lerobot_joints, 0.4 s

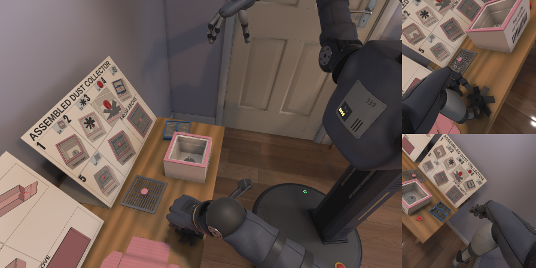R joints 1 127 27 120 110 -63 46, 436 -279 1086, 0 0 -100, 100 0 0, 96, tips 15 -12 123, 21 106 124, 4 106 125, -13 107 122, -28 104 102. L joints 66 49 -68 95 78 -57 -5, 588 184 790, 0 -1 -100, -69 72 0, 27, tips 15 -18 125, 15 -76 125, 6 -43 75, -10 -40 66, -22 -39 59. Torso joints 553. Camera 601 462 1383, -8 -71 -69, -100 8 3
{"right_j1.pos": 1.1, "right_j2.pos": 127.5, "right_j3.pos": 26.8, "right_j4.pos": 120.4, "right_j5.pos": 110.1, "right_j6.pos": -63.1, "right_j7.pos": 45.6, "right_grip.pos": 100, "right_thumb_x.pos": 14.9, "right_thumb_y.pos": -12.0, "right_thumb_z.pos": 123.1, "right_index_x.pos": 21.1, "right_index_y.pos": 105.6, "right_index_z.pos": 124.2, "right_middle_x.pos": 3.9, "right_middle_y.pos": 106.3, "right_middle_z.pos": 125.3, "right_ring_x.pos": -12.6, "right_ring_y.pos": 106.7, "right_ring_z.pos": 121.6, "right_little_x.pos": -28.2, "right_little_y.pos": 104.3, "right_little_z.pos": 102.2, "left_j1.pos": 66.2, "left_j2.pos": 49.3, "left_j3.pos": -68.5, "left_j4.pos": 94.6, "left_j5.pos": 78.2, "left_j6.pos": -57.0, "left_j7.pos": -5.0, "left_grip.pos": 28, "left_thumb_x.pos": 14.5, "left_thumb_y.pos": -17.5, "left_thumb_z.pos": 124.5, "left_index_x.pos": 15.2, "left_index_y.pos": -76.0, "left_index_z.pos": 125.2, "left_middle_x.pos": 6.3, "left_middle_y.pos": -43.5, "left_middle_z.pos": 74.5, "left_ring_x.pos": -10.1, "left_ring_y.pos": -40.2, "left_ring_z.pos": 66.2, "left_little_x.pos": -21.6, "left_little_y.pos": -39.3, "left_little_z.pos": 59.3, "t1.pos": 553.3}

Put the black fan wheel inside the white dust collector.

{"right_j1.pos": 1.1, "right_j2.pos": 127.5, "right_j3.pos": 26.8, "right_j4.pos": 120.4, "right_j5.pos": 110.1, "right_j6.pos": -63.1, "right_j7.pos": 45.7, "right_grip.pos": 100, "right_thumb_x.pos": 14.9, "right_thumb_y.pos": -12.0, "right_thumb_z.pos": 123.1, "right_index_x.pos": 21.1, "right_index_y.pos": 105.6, "right_index_z.pos": 124.3, "right_middle_x.pos": 3.9, "right_middle_y.pos": 106.3, "right_middle_z.pos": 125.3, "right_ring_x.pos": -12.6, "right_ring_y.pos": 106.7, "right_ring_z.pos": 121.6, "right_little_x.pos": -28.2, "right_little_y.pos": 104.3, "right_little_z.pos": 102.2, "left_j1.pos": 65.6, "left_j2.pos": 49.2, "left_j3.pos": -68.6, "left_j4.pos": 94.1, "left_j5.pos": 78.0, "left_j6.pos": -56.5, "left_j7.pos": -5.4, "left_grip.pos": 28, "left_thumb_x.pos": 14.6, "left_thumb_y.pos": -17.4, "left_thumb_z.pos": 124.5, "left_index_x.pos": 14.5, "left_index_y.pos": -76.1, "left_index_z.pos": 125.3, "left_middle_x.pos": 6.3, "left_middle_y.pos": -43.5, "left_middle_z.pos": 74.6, "left_ring_x.pos": -9.9, "left_ring_y.pos": -40.3, "left_ring_z.pos": 65.7, "left_little_x.pos": -21.4, "left_little_y.pos": -39.3, "left_little_z.pos": 59.3, "t1.pos": 553.2}
